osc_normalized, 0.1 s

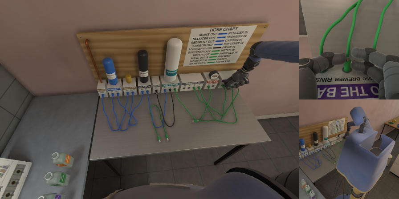R 778 -778 92, 6 7 -100, 6 99 8, 9, tips 0 -18 159, 15 13 159, -15 15 159. Base. Head -9 51. Camera 133 -24 890, 62 -9 -78, -16 -99 -1

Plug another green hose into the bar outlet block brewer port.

[0.000, 0.000, 0.000, 0.000, 0.000, 0.000, 0.71, 0.000, 0.000, 0.000, 0.000, 0.000, 0.000, 0.000, 0.000, 0.000, 0.000, 0.000, 0.000, 0.000, 0.000]
